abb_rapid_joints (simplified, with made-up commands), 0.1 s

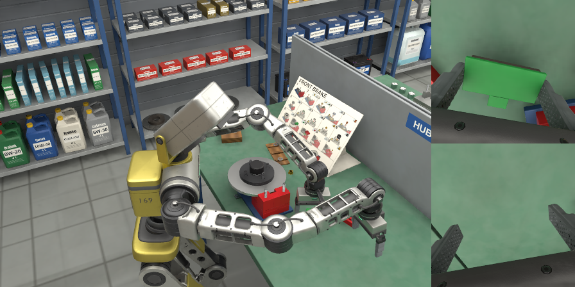R joints 93 24 -76 46 81 -95 5, 626 -233 152, 13 4 -99, -28 96 0, 109. L joints 107 -3 -125 63 -56 68 140, 507 -23 48, 0 0 -100, -100 7 0, 89. Torso joints 376. Base. Camera 180 -1083 1149, -1 82 -58, 100 -3 -5
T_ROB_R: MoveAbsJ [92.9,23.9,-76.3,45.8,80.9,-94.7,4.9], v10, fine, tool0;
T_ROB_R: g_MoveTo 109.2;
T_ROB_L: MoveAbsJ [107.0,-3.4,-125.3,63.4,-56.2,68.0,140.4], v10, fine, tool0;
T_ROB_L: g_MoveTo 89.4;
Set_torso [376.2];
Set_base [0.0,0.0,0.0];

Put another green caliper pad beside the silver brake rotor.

T_ROB_R: MoveAbsJ [92.9,24.0,-76.3,45.9,80.9,-94.7,5.0], v10, fine, tool0;
T_ROB_L: MoveAbsJ [113.7,2.2,-120.3,71.5,-56.7,72.8,125.1], v400, fine, tool0;
T_ROB_L: g_MoveTo 79.3;
